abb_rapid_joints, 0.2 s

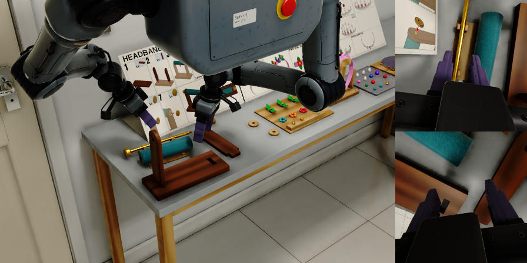R joints -12 5 -4 99 -54 -73 23, 341 -152 83, 10 18 -98, 58 -81 -8, 68. L joints 45 16 -73 66 -56 -12 23, 455 -28 117, -5 -50 -86, -99 10 0, 26. Torso joints 618. Base. Camera -713 546 909, 70 -45 -55, -56 -83 -3
T_ROB_R: MoveAbsJ [-12.1,5.4,-4.0,98.9,-53.7,-72.7,23.3], vmax, fine, tool0;
T_ROB_R: g_MoveTo 68.2;
T_ROB_L: MoveAbsJ [44.8,15.9,-72.8,65.5,-55.6,-11.9,23.4], vmax, fine, tool0;
T_ROB_L: g_MoveTo 25.7;
Set_torso [617.9];
Set_base [0.0,0.0,0.0];

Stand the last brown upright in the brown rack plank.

T_ROB_R: MoveAbsJ [-7.9,0.1,1.1,94.1,-54.1,-84.4,27.4], vmax, fine, tool0;
Set_base [0.1,0.0,0.0];
